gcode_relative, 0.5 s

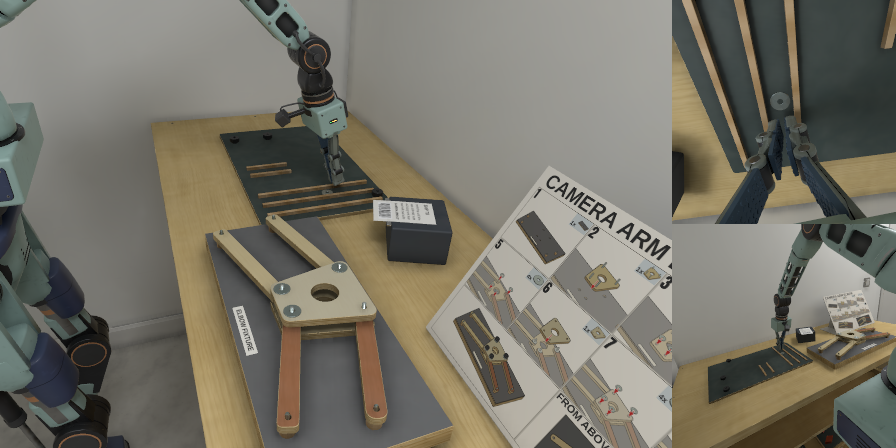R 672 11 53, 26 4 -97, -15 99 0, 6. Base. Camera 302 -897 541, 33 78 -53, 93 -36 5

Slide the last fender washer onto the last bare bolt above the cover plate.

G91 G1 X-4.7 Y1.3 Z-0.3 A-1.6 B10.1 C16.1 S9.7
